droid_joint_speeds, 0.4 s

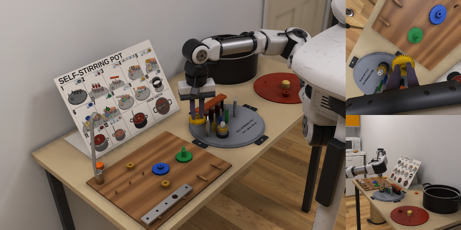R joints 44 102 -75 120 109 -96 111, 616 126 136, 0 1 -100, 52 85 0, 15. Torso joints 540. Base. Camera -193 831 835, 67 -50 -54, -63 -78 -6

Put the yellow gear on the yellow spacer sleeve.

[0.46, -0.12, 0.02, 0.01, -0.09, -0.08, -0.46, 0.93, 0.000, 0.000, 0.000, 0.000]
